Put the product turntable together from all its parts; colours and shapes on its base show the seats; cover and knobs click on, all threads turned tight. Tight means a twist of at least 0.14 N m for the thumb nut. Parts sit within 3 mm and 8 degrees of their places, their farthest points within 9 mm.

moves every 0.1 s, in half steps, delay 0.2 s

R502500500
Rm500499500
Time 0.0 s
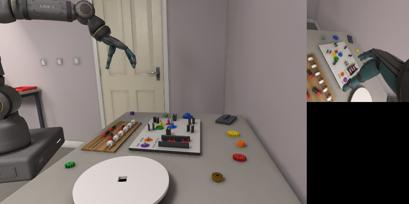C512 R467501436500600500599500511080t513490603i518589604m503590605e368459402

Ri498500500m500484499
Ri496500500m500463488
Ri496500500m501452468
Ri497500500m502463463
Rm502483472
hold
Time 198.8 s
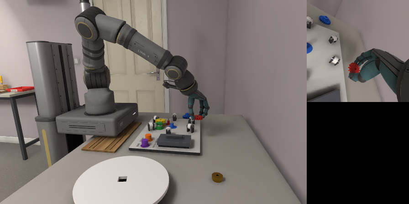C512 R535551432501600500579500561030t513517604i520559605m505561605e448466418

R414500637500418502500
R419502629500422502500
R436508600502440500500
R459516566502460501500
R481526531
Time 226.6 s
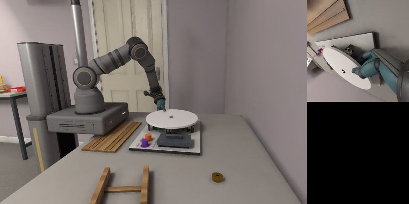C512 R510561477526489404500599488002t513533603i519549604m504548604e480482477

R500504498529502507500i498490496
R500500498531502507500
R500498498529500507500e487476456
R501500498520500505500
hold
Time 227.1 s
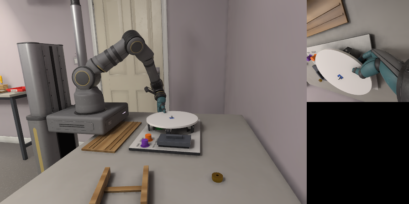C512 R510562477525513404494599512002t512534603i518549605m504549604e477476469

hold
hold
R501498498
hold
Rm501488494
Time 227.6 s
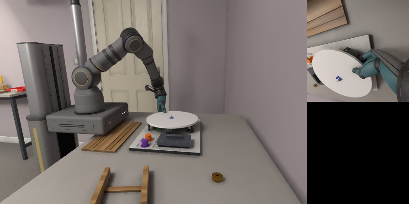C512 R510562477525517405493599516002t512535602i518549605m504549605e476476467

hold
R500498498
hold
hold
Rt502525485i499488495m498488494
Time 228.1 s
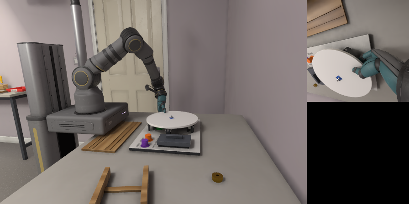C512 R510562477525517405493599516002t513535602i519550605m507549605e476475467

hold
R500500498t500514494i499494498m499494497
Rt499500500i499500500m501500500
Rt500499500i499501500m501501500
Rt500499500i500502500m500501500
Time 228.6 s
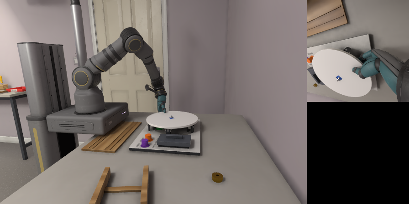C512 R510562477525517405493599516003t513534603i519550605m506550605e476475467

Rt500499500i500502500m500502500
Rt500498500i500503500m500503500
Rt500490500i500507500m500506499
Rt500489501i501505500m499505500
Ri501503500
hold
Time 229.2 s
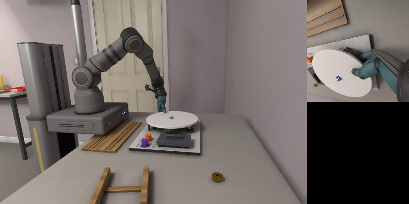C512 R510562477525517405493599516015t513528603i519556605m507555605e476475467

Rt500498501
hold
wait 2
R499500502509500502500t500498500i500502500m499502500
R498500509522500507500
R494500516533502510500
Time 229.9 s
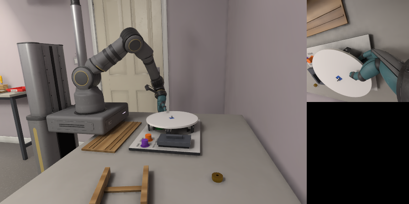C512 R510562477525517405493598516024t513521604i520558605m506557605e476475467

R493496522538502511500m500501500
R491494531540502511500
R491490537542502510500
R489486538542502512500
R490478535542502512500
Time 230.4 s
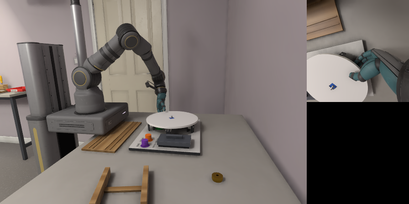C512 R508563483522544413486590542028t512519604i520560605m505559605e472471459

R493468531542502512500e477490448
R494460526542502510500e474492445
R497456511535504508500
R503460489522510505500
R515468451515528502500
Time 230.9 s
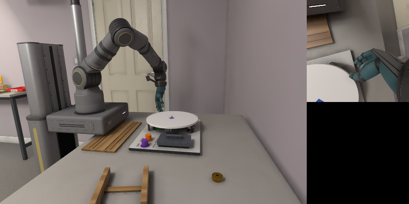C512 R506557491516572432480569569028t512519604i520560605m505559605e466468448

R527480409515550502500
R537490373518570500500t500494500i500506500m500506500
R540496354522580499500t500493500i500507500m500507500e447506429
R540498346521584495500e446512431
R541498343523586492500
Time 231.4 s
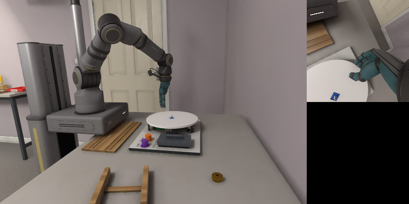C512 R511552474493582443505558582032t512517604i520562605m505562605e456467435

R540498344520586489500
R540500344517586485500
R537500342514584482500
R538500344514584480500
R536500345511584479500e473522467
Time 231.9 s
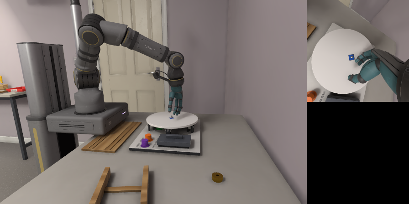C512 R519552439470591472563541566041t512512604i520567605m505566605e445471423

R536504345507586478500e483524473
R534516345504586476500
R534530347501586477500
R535542349496584476500
R535552351494584477500
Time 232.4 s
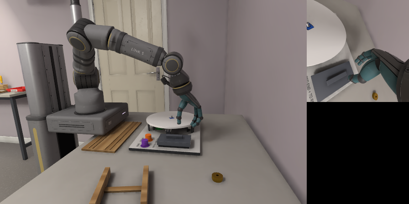C512 R527554404477597499597523510041t512512604i520567605m505566605e442477417

R534552356490582478500
R533548360488580478500
R529536386487568483500
R522522422489546488500
R515510461492524494500
